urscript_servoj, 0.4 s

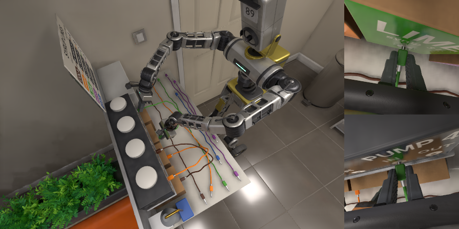R joints 102 25 -99 65 -93 62 -132, 660 -132 1088, 51 13 -85, -3 -99 -17, 15. L joints 87 7 -109 61 74 -48 67, 624 -5 910, 49 -17 -86, -3 -98 17, 15. Torso joints 444. Base. Camera 661 432 1821, -16 -50 -85, -88 47 -12
servoj([1.7872, 0.4311, -1.7357, 1.1392, -1.6203, 1.0896, -2.3120]) # right
rq_move(221) # right
servoj([1.5192, 0.1204, -1.9017, 1.0694, 1.2877, -0.8376, 1.1610]) # left
rq_move(220) # left
set_torso([0.444])
set_base([0.000, 0.000, 0.0000])

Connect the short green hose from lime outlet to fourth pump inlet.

servoj([1.7701, 0.4020, -1.7306, 1.0678, -1.6218, 1.0657, -2.3519]) # right
rq_move(255) # right
servoj([1.4990, 0.0940, -1.8912, 0.9875, 1.2976, -0.8140, 1.1079]) # left
rq_move(255) # left
